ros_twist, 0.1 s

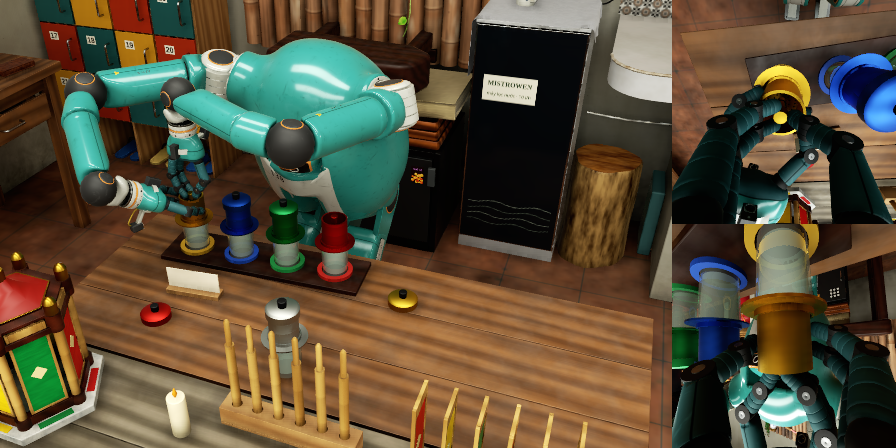R 366 -140 888, -80 29 -52, -34 -94 -1, 48, tips 0 -33 145, 12 33 146, -12 32 146. L 361 -135 923, 0 -1 -100, 2 100 -1, 5, tips 0 11 144, 12 -11 147, -12 -11 146. Base. Camera 1423 823 1723, -74 -41 -54, -47 88 -2

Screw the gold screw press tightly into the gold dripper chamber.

right_twist: {linear: {x: 0.000, y: 0.000, z: 0.000}, angular: {x: 0.00, y: 0.00, z: 0.00}}
right_gripper: {position: 0.034}
right_thumb: {thumb_x: 0.000, thumb_y: 0.000, thumb_z: 0.000}
right_index: {index_x: 0.000, index_y: 0.000, index_z: 0.000}
right_middle: {middle_x: 0.000, middle_y: 0.000, middle_z: 0.000}
left_twist: {linear: {x: 0.000, y: 0.001, z: 0.009}, angular: {x: 0.01, y: 0.00, z: 0.53}}
left_gripper: {position: 0.010}
left_thumb: {thumb_x: 0.000, thumb_y: 0.019, thumb_z: 0.003}
left_index: {index_x: 0.000, index_y: -0.020, index_z: 0.005}
left_middle: {middle_x: 0.000, middle_y: -0.019, middle_z: 0.003}
cmd_vel: {linear: {x: 0.000, y: 0.000}, angular: {z: 0.00}}
